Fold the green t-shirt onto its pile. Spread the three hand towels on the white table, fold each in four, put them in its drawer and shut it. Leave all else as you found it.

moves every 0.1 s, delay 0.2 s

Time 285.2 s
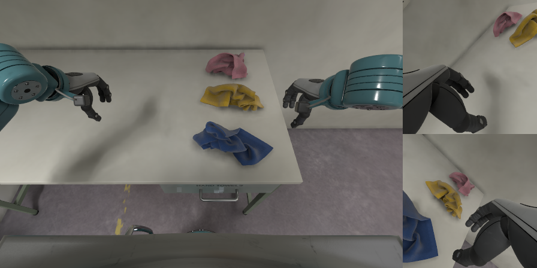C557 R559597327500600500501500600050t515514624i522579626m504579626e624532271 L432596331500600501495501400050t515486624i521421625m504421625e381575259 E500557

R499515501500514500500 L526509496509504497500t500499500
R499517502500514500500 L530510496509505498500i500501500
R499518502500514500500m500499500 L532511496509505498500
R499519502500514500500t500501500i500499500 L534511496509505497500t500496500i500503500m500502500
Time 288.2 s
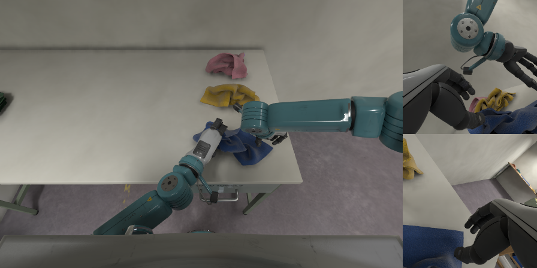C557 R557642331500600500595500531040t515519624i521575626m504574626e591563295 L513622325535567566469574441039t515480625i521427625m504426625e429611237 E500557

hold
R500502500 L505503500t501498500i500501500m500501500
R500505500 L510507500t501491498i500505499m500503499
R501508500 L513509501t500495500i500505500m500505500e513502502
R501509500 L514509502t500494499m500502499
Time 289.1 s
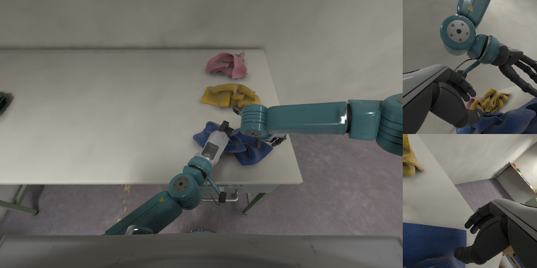C557 R557645331500600500595500531040t515519624i521575626m504574626e590564294 L519626325535567566469574441024t515470623i521433625m504431624e436611237 E500557

R500507500 L499502506t500503501i500499500m500499500
R500506500 L499503508t500496500i500503500m500503500
R500506500 L498504511t499510503i500494502m500499501
R500506500 L497505513m500500501
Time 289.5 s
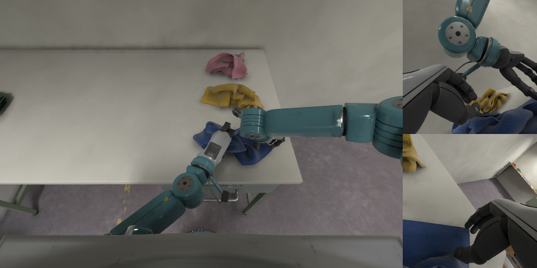C557 R557648331500600500595500531040t515519624i521575626m504574626e589566294 L520628327535567566469574441009t516462622i521441623m504436624e437611237 E500557

R500506500 L497505515i500496501
R500505500 L498505514
R500504500 L498504512
R500504500 L498503509
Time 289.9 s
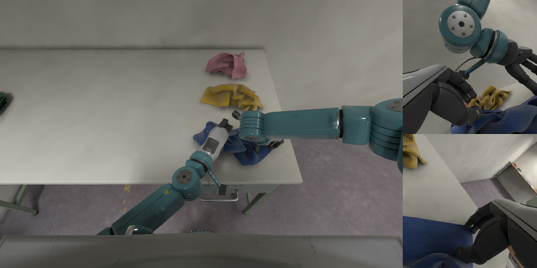C557 R557651331500600500595500531040t515519624i521575626m504574626e588567294 L519630332535567566469574441021t515471624i521436625m504435625e438611240 E500557

L499502506
Rm500501500
hold
L500500500
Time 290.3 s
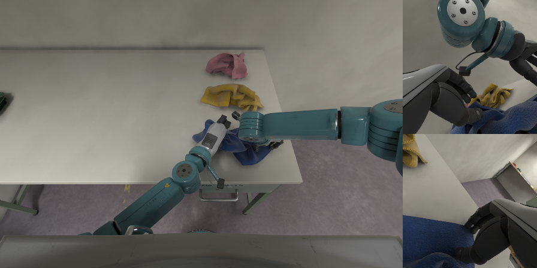C557 R557652332500600500595500531040t515519624i521574626m504574625e588568294 L519631336535567566469574441022t515472625i521435625m504435625e440611243 E500557

Rt500502500i500498500m500498500 Lt500498500
Rt500506499i500496499 Lt500499500i500501500m500501500
Rt501512498i500492499m500496499
Rt501515497i500490498m500495499
Rt501514497i499490498m500495499 Lt500499500
Rt501510498i499492499m500495500 Lt500495499i500502500m500501500
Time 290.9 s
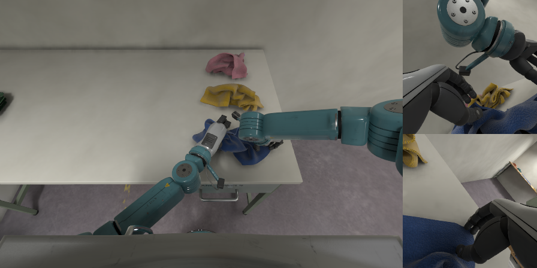C557 R557652332500600500595500531033t515524624i521571625m504572625e588568294 L519631336535567566469574441020t515471625i521436625m504435625e440611243 E500557

Lt500498500m500502500
Rt500502500m500497500 Lt500497499
Rt500500501m500498500 Lt500493498i500504499m500503499
Rt499498501 Lt499500500i500501500m500501500
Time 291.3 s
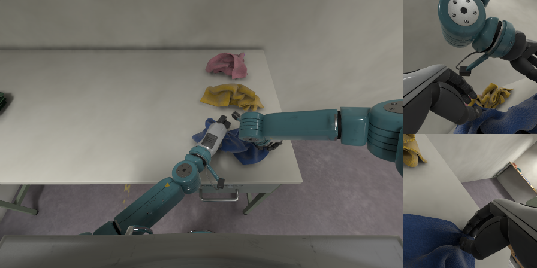C557 R557652331500600500595500531010t516538621i520560624m504565624e588568294 L519631336535567566469574441016t515468624i521438625m504437625e440611243 E500557

Rt500499501m500499501 Lt500497499i500503499m500501499
Rt500501500i500498500m500498501 Lt500503501i500500501m500501500
Lt501498500i500502500
Lt501491497i500506498m500503499
Rm500499500 Lt500501501i500501500m500501501
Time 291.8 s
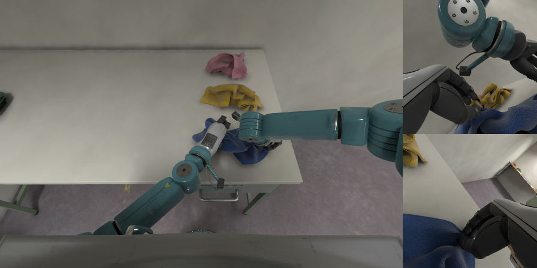C557 R557652332500600500595500531008t516537622i520559624m504562624e588568294 L518631336535567566469574441011t515465623i521440625m504439625e440611243 E500557

Rt500504500i500497500m500498500 Lt500501500i500501500m500499500
Lt500497499i500503499m500501499
Lt500501500i500499500m500501500
Rt500504499i500497499m500498500 Lt500496499i500502499m500502500
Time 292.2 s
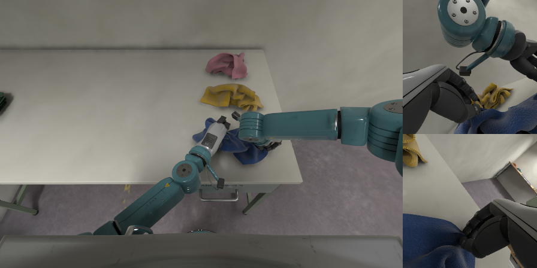C557 R557652331500600500595500531005t516539622i520557624m504560624e588568294 L519631336535567566469574441007t516463623i521443625m504440625e440611243 E500557

Lt499503502i500498501m500501501
Rt500502499 Lt500498500i500502500
Rt500501500i500498500 Lt500504502i500498502
Rt500502499 Lt500498500i500501500m500501500
Rt500509497i500493498m500498500 Lt501493498i500504499m500503499
Rt501515494i500489496m500495499 Lt500501500i500501500m500499500
Rt502523489i500484493m501493497 Lt500496499i500503499m500501499
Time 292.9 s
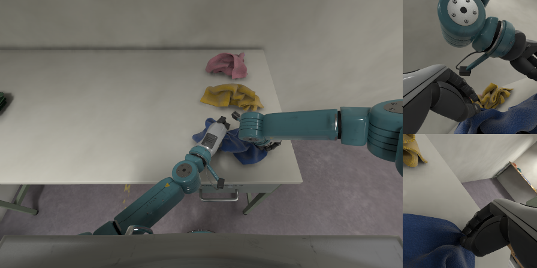C557 R557652331500600500595500531003t516539623i520557624m504558624e588568294 L519631336535567566469574441005t515463624i521443625m504442625e440611243 E500557

Rt502524489i499483493m501493497 Lt499503502i500500501m500501501
Rt502524489 Lt500499501i500503501m500504501
Ri498483493m500494498 Lt500498501i500503501
Rt503524488i499481492 Lt500496500i500506499m500505500
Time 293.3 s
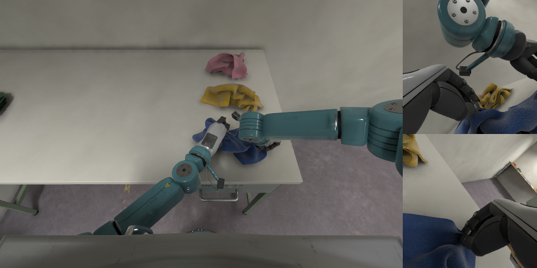C557 R557652331500600500595500531000t516542622i522556624m505554623e588568294 L519631336535567566469574441000t515459623i521446625m504443625e440611243 E500557

Rt503525488m500493498 Lt500495500i500506498m500506500
Rm500493497 Lt500495500m500506500
Ri497481492m500493497 Lt500494500m500505500
Rt503526487i497481491 Lt501486495i499509497m500504498
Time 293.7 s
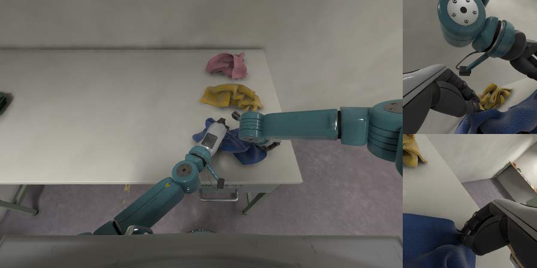C557 R557652331500600500595500531000t516542622i523555624m504554623e588568294 L518631336535567566469574441000t515459625i521449626m504449626e439611243 E500557

Rm501493497 Lt503472489i497519492m501509495
Ri500480491m501493497 Lt504464482i496525487m501512492
Ri501480491 Lt505465483m501512493
Lt505466483
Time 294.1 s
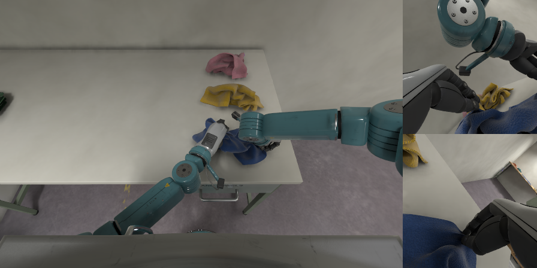C557 R557652332500600500595500531000t514542622i519555625m504552623e588568294 L519631336535567566469574441000t514456625i522450626m504452626e440611243 E500557

Rt504527487
hold
R500502499 Lt501504500i499499500m499497500
Rm500492496
Rt504527486i499479490
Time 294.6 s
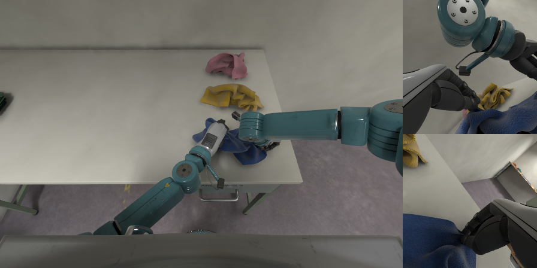C557 R557652332500600500595500531000t515542623i520555625m504553624e588568294 L519631336535567566469574441000t514453624i522451625m505452625e440611243 E500557

Rm501492496 Lt501492496i499507497m500502498
Lt502488495i499509496m500503498
L500500500t501492497i499506498m500502499
Lt501498499i500502499m500500501
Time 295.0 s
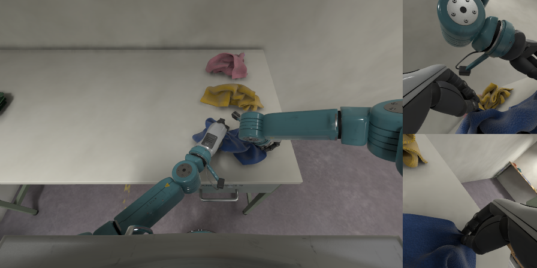C557 R557652332500600500595500531000t515542623i521555625m504553624e588568294 L519631336535567566469574441000t514456624i522449626m504451625e440611243 E500557

R500500500500499500500 L499497500t501499499
R500496499500497500500 L499494499i500502499
R500492499500496500500 L499491499
R501489500500496500500 L499488498
R501488500500496500500 L498487498
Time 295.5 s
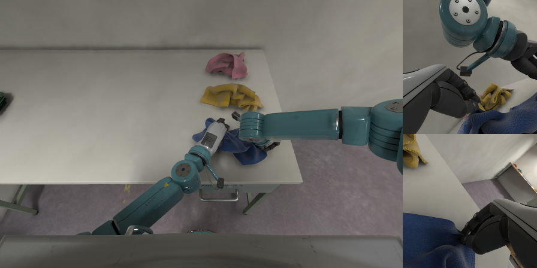C557 R557651331500600500594500533000t515542623i521555625m504553624e589567294 L518630336535567566469574441000t514457623i522449625m504450625e439611243 E500557

R501487500500496500500 L498487498t500498499
R501487500500496500500 L498487498
R501488500500497500500 L499487498m500500499
R500491500500497500500 L498490499
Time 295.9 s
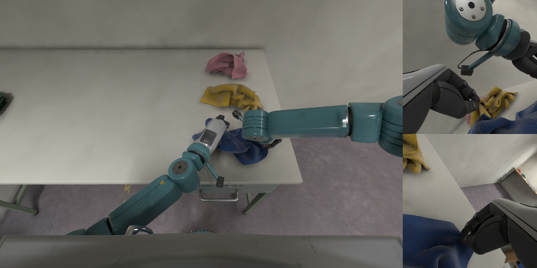C557 R557646331500600500592500538000t515542623i521555625m504553624e591564294 L517625335535567566469574441000t514457623i522449625m504451625e435610245 E500557

R500493500500496500500 L499493499
R500496500 L500496499
L500498500
hold
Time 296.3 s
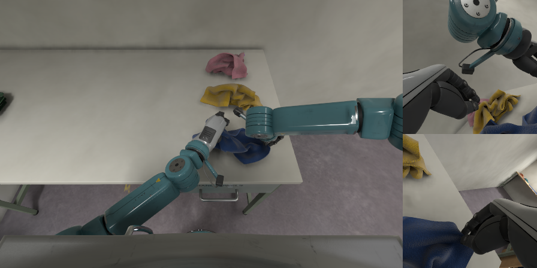C557 R557642331500600500590500543000t515542623i521555625m504553624e594561294 L517620334535567566469574441000t514457623i522449625m504450625e433610246 E500557

R500500500 L500500500
hold
hold
hold
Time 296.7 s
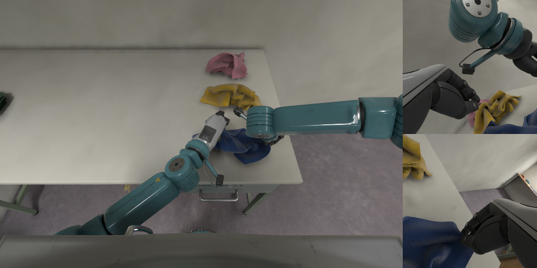C557 R558641331500600500590500544000t515542623i521555625m504553624e594561294 L517620334535567566469574441000t514457623i522449625m504450625e433610246 E500557

hold
hold
hold
hold
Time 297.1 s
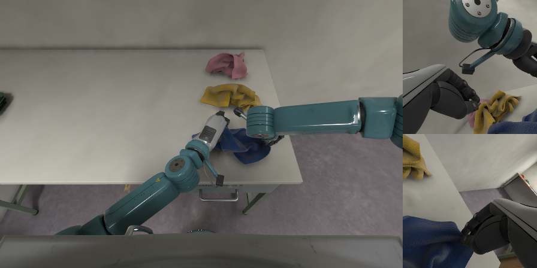C557 R558641331500600500590500544000t515542623i521555625m504553624e594561294 L517620334535567566469574441000t514457623i522449625m504450625e433610246 E500557

hold
hold
hold
hold
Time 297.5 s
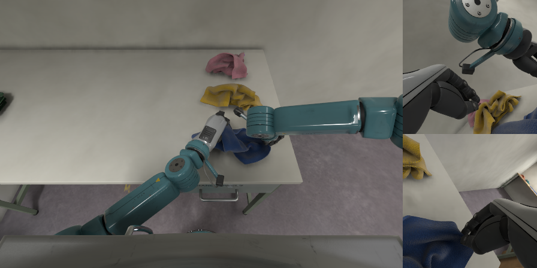C557 R558641331500600500590500544000t515542623i521555625m504553624e594561294 L517620334535567566469574441000t514457623i522449625m504450625e433610246 E500557

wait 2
R499493500500496499500 L492496496500502500500
R498485500501493499500 L483492492501503500500t500500499i499500500m500499500
R497479500501492498500 L475489490501503500500t500507501i500494501m500494501e467494498
R497476500501491498500 L472488488501503499500e463492497
